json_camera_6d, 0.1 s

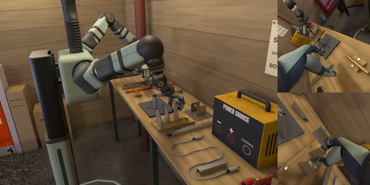R 186 84 1110, 6 93 37, 90 -21 38, 28, tips 13 19 104, 20 60 105, 5 60 105, -8 34 56. L 41 -93 1433, 7 93 37, -26 -34 90, 66, tips 13 0 105, 20 -79 105, 5 -79 106, -8 -34 55. Base. Camera 572, -6 -93 -37
{"right": {"position": [0.186, 0.084, 1.110], "rotation": [-0.430, -0.309, 0.848, 0.901, -0.214, 0.379], "gripper": 0.028, "thumb": [0.013, 0.019, 0.104], "index": [0.020, 0.060, 0.105], "middle": [0.005, 0.060, 0.105], "ring": [-0.008, 0.034, 0.056]}, "left": {"position": [0.041, -0.093, 1.433], "rotation": [-0.962, 0.156, -0.223, -0.264, -0.340, 0.902], "gripper": 0.066, "thumb": [0.013, 0.000, 0.105], "index": [0.020, -0.079, 0.105], "middle": [0.005, -0.079, 0.106], "ring": [-0.008, -0.034, 0.055]}, "base": [0.000, 0.000, 0.000]}

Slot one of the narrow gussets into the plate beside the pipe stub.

{"right": {"position": [0.186, 0.083, 1.110], "rotation": [-0.430, -0.309, 0.848, 0.901, -0.214, 0.379], "gripper": 0.029, "thumb": [0.013, 0.019, 0.104], "index": [0.019, 0.061, 0.105], "middle": [0.005, 0.060, 0.105], "ring": [-0.008, 0.033, 0.056]}, "left": {"position": [0.041, -0.093, 1.433], "rotation": [-0.962, 0.156, -0.223, -0.264, -0.339, 0.903], "gripper": 0.066, "thumb": [0.013, 0.000, 0.105], "index": [0.020, -0.079, 0.105], "middle": [0.005, -0.079, 0.106], "ring": [-0.008, -0.033, 0.055]}, "base": [0.000, 0.000, 0.000]}
